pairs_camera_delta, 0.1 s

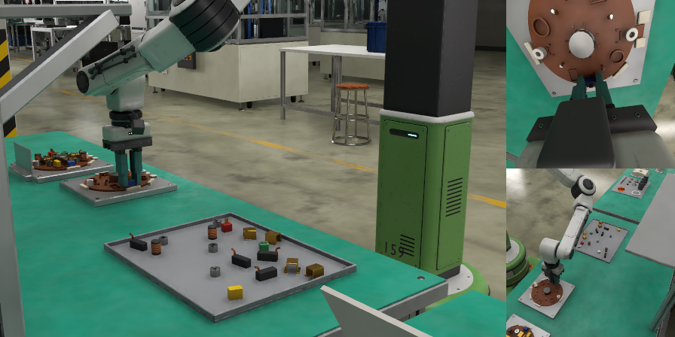R -272 24 1419, 1 97 25, 80 -16 58, 21. Base. Camera 411, -1 -97 -25

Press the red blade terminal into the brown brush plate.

position x=+0 y=-4 z=-1 grip=+11 | base forward=+0 left=+0 turn_left=+0.0
